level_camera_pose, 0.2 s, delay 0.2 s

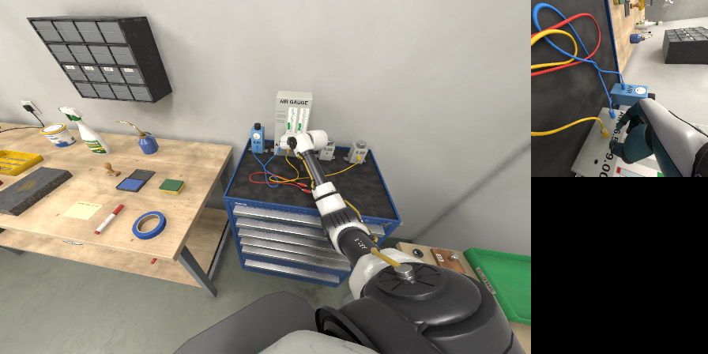R 114 493 710, 20 67 72, -96 0 27, 11, tips 15 29 124, 15 66 125, 6 43 74, -10 40 66, -21 39 59. Base. Camera 574, 0 70 72, 100 0 0
R529623427520567572404500527011t500500500i500500500m500500500r500500500l500500500 B500500500

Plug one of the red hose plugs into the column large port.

R529620416543567560419498559011m500500499r500500499l500500499
